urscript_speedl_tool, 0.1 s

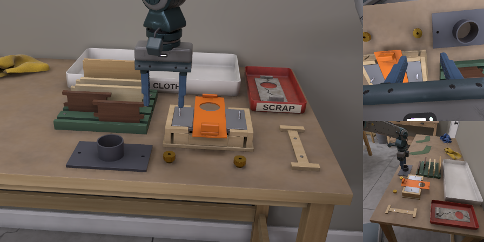R -29 360 768, 0 100 1, -100 0 6, 61. Camera 496, 1 47 88, 100 -2 0

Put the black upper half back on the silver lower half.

speedl(in_tool([0.043, 0.239, 0.016, 0.03, 0.02, -0.02]), a=5)
rq_move(103)
